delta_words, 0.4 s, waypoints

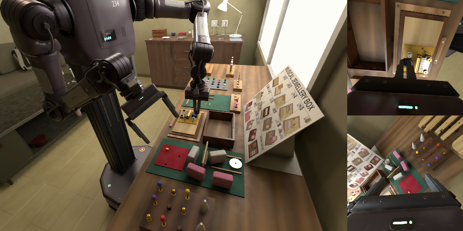R -55 320 383, 52 82 -22, -74 32 -59, 110. L 92 474 685, 0 100 0, -96 0 28, 7. Base. Camera 550, -3 59 81, 100 5 0

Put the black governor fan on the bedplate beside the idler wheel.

R right 0 L left 22 down 10 near 28 cw 1 close 2 B500500500
